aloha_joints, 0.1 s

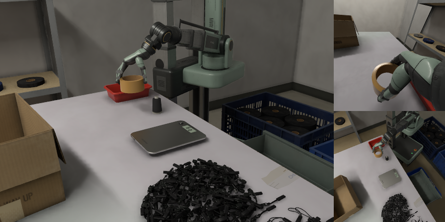R joints 82 105 84 84 -26 -69 76, 84 -689 895, 23 -37 -90, -85 -53 0, 96, tips 16 -10 123, 21 106 124, 4 99 126, -12 101 122. Torso joints 419. Camera 1013 -1542 1269, -61 70 -38, 76 65 -3
[1.432, 1.825, 0.084, 0.084, -0.459, -1.203, 1.333, 1.00, 0.016, -0.010, 0.123, 0.021, 0.106, 0.124, 0.004, 0.099, 0.126, -0.012, 0.101, 0.122, 0.419]

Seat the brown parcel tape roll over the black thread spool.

[1.431, 1.826, 0.084, 0.084, -0.457, -1.204, 1.331, 0.86, 0.016, 0.017, 0.126, 0.021, 0.089, 0.127, 0.004, 0.094, 0.126, -0.012, 0.101, 0.122, 0.419]
